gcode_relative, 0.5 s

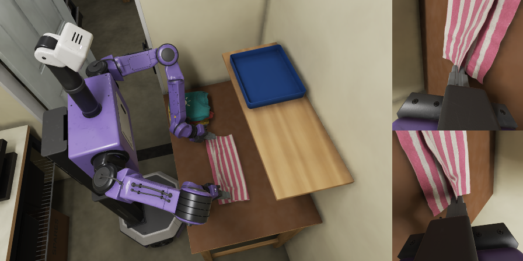R 450 -283 49, 75 -7 -66, 66 -7 75, 2. L 483 30 46, 74 -8 -66, -66 7 -75, 2. Base. Camera 315 -627 1223, 7 52 -85, 96 -27 -8

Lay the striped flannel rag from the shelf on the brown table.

T1 G91 G1 X-17.7 Y1.6 Z-18.4 A-0.1 B-1.0 C0.1 S0.0
T2 G91 G1 X-17.5 Y1.8 Z-18.1 A-0.1 B-1.5 C0.1 S0.0
